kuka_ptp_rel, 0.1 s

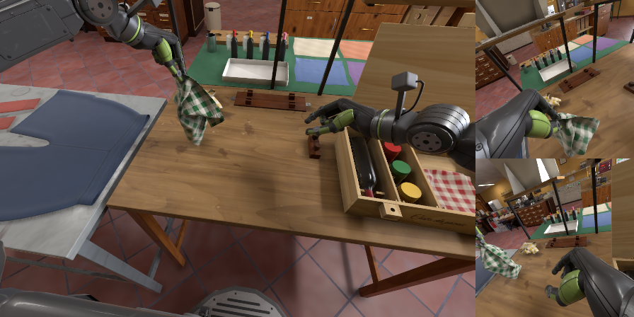R joints 83 63 -86 115 76 -28 78, 504 -110 195, 0 81 -58, 100 -2 -1, 12, tips 15 28 124, 15 67 125, 7 44 74, -10 40 66, -21 39 59. L joints 109 54 -97 89 96 -58 37, 578 225 256, -3 -32 -95, -99 10 0, 0, tips 15 -38 126, 17 -52 126, 6 -45 63, -10 -43 56, -22 -42 51. Torso joints 365. Base. Head 8 50. Camera 99 11 529, 63 9 -77, 14 -99 0

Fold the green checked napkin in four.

L: PTP_REL {A1 0.62, A2 -0.25, A3 1.31, A4 -0.11, A5 1.71, A6 -0.85, A7 1.17}
